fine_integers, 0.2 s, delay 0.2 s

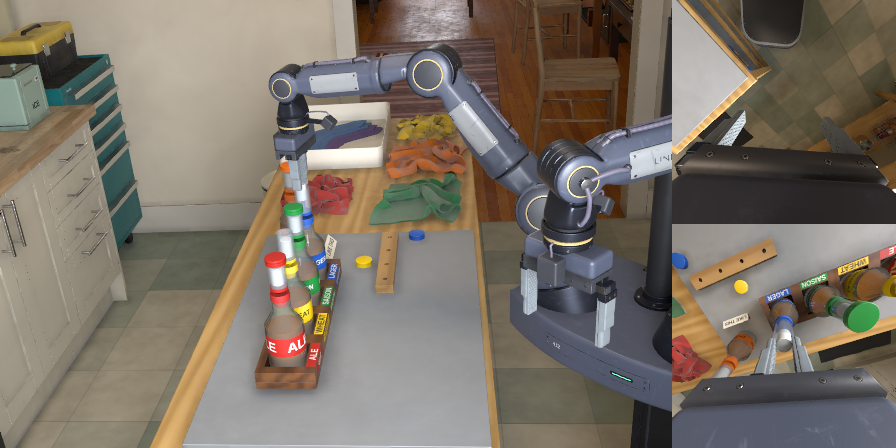R 301 -675 1137, 0 0 -100, 87 49 0, 22. L 429 119 1189, 0 0 -100, 0 100 0, 110. Base. Camera 1246 708 1829, -54 -72 -43, -77 63 -9
30111,-67538,113708,15806,27127,-27,2212,42927,11925,118888,3,-31397,-21,11000,0,0,0

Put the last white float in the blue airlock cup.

30036,-67573,113726,15812,27132,-26,4612,42919,11944,118890,3,-31408,-5,11000,9,11,5
